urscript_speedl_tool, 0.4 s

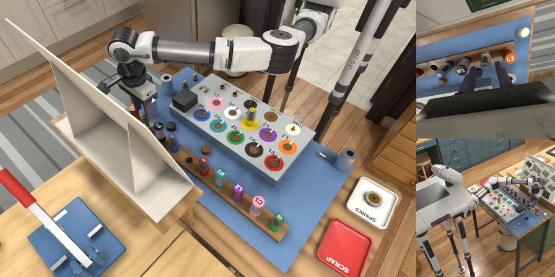R -195 598 546, 0 100 0, -75 0 66, 41. Base. Camera 1572, 0 80 59, 100 0 0

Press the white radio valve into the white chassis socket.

speedl(in_tool([0.000, -0.001, 0.030, 0.00, 0.00, 0.00]), a=5)
rq_move(159)
set_base([0.000, 0.000, 0.000])
